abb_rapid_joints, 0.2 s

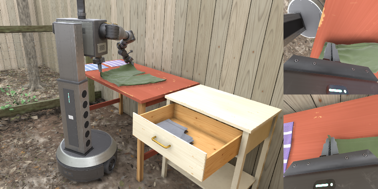R joints 81 -3 -119 53 -54 -35 -10, 735 -111 861, 66 -25 -71, -36 -93 0, 4. L joints 85 2 -112 126 -69 -21 106, 314 29 870, 1 -12 -99, 97 -26 4, 2. Torso joints 777. Base. Camera -1405 -1146 1422, 86 37 -36, 40 -92 3
T_ROB_R: MoveAbsJ [81.0,-2.7,-118.8,53.1,-54.1,-35.3,-10.4], vmax, fine, tool0;
T_ROB_R: g_MoveTo 3.6;
T_ROB_L: MoveAbsJ [84.9,2.0,-111.8,126.1,-68.9,-21.0,105.9], vmax, fine, tool0;
T_ROB_L: g_MoveTo 1.8;
Set_torso [777.5];
Set_base [0.0,0.0,0.0];

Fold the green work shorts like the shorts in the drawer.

T_ROB_R: MoveAbsJ [85.4,1.8,-116.4,63.2,-60.0,-37.3,-5.7], vmax, fine, tool0;
T_ROB_R: g_MoveTo 0.0;
T_ROB_L: MoveAbsJ [86.7,2.3,-108.4,129.8,-67.1,-21.3,106.2], vmax, fine, tool0;
T_ROB_L: g_MoveTo 0.0;
Set_base [-0.1,0.0,0.0];
